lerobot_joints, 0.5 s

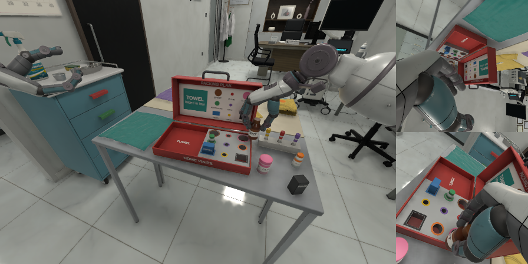R joints 114 65 -67 106 102 -68 -22, 720 -272 123, 0 0 -100, 49 87 0, 28, tips 21 32 153, 30 80 155, 5 82 155. L joints 101 73 -47 99 -36 59 -20, 779 317 337, 62 -73 27, 31 55 77, 52, tips 21 -22 153, 30 -94 155, 6 -94 154. Torso joints 276. Base. Head -6 36. Camera 266 -10 440, 80 -9 -59, -11 -99 0
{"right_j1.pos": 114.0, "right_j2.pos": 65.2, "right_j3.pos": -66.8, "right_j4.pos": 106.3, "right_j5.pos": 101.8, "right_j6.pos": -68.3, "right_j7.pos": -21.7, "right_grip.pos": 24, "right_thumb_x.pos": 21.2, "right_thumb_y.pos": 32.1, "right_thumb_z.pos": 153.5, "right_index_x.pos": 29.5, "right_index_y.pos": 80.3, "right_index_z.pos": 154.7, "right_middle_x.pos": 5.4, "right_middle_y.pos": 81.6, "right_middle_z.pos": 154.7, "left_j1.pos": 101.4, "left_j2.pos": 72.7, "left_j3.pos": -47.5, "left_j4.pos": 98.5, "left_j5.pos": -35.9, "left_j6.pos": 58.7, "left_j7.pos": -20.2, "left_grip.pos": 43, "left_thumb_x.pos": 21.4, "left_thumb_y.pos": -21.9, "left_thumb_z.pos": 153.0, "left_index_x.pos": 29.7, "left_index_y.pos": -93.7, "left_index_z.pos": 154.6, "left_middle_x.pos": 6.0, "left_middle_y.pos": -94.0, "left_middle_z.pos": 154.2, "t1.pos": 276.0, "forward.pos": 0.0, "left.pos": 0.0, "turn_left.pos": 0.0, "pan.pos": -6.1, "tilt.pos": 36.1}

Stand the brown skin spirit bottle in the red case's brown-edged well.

{"right_j1.pos": 117.4, "right_j2.pos": 51.3, "right_j3.pos": -69.8, "right_j4.pos": 100.2, "right_j5.pos": 93.5, "right_j6.pos": -67.5, "right_j7.pos": -11.3, "right_grip.pos": 12, "right_thumb_x.pos": 22.2, "right_thumb_y.pos": 44.0, "right_thumb_z.pos": 150.3, "right_index_x.pos": 29.2, "right_index_y.pos": 72.6, "right_index_z.pos": 152.8, "right_middle_x.pos": 5.7, "right_middle_y.pos": 77.1, "right_middle_z.pos": 153.5, "left_j1.pos": 101.3, "left_j2.pos": 72.8, "left_j3.pos": -47.5, "left_j4.pos": 98.6, "left_j5.pos": -35.8, "left_j6.pos": 58.7, "left_j7.pos": -20.3, "left_grip.pos": 44, "left_thumb_x.pos": 21.6, "left_thumb_y.pos": -22.1, "left_thumb_z.pos": 153.1, "left_index_x.pos": 29.7, "left_index_y.pos": -93.9, "left_index_z.pos": 154.6, "left_middle_x.pos": 6.0, "left_middle_y.pos": -94.2, "left_middle_z.pos": 154.3, "t1.pos": 276.9, "forward.pos": 0.0, "left.pos": -0.1, "turn_left.pos": 0.0, "pan.pos": -6.1, "tilt.pos": 36.1}
